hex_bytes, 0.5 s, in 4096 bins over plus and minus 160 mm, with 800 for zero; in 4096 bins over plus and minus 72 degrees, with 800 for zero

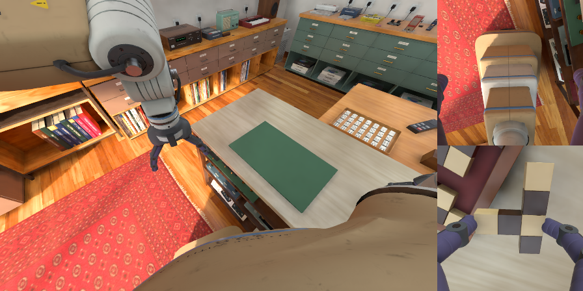R 612 510 161, -1 100 0, -89 -1 46, 64, tips 0 -41 146, 0 39 146. L -111 349 224, 0 100 0, 93 0 36, 126, tips 0 75 146, 0 -74 147. Base. Camera 583, -1 79 61, 100 1 0

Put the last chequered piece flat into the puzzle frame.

9544D086D80D7FEAC49BF800800800800800800800800800800800800000800800800800800800800800800
